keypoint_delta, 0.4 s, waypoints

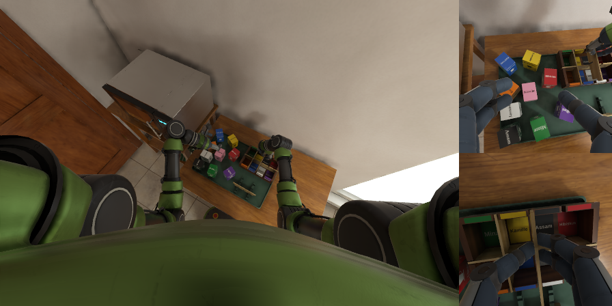R 214 905 386, 13 99 1, 85 -10 -52, 0, tips 0 -7 145, 12 8 146, -12 8 146. L -78 722 386, 40 81 44, 74 0 -67, 58, tips 0 38 146, 12 -37 146, -12 -37 146. Base. Head 5 66. Camera 1017, 0 91 41, 100 0 0

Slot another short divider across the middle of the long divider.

R500513500t500514493i500488495m500488495 L500500500503500497497500503t500500500i500500500m500500500 B500500500
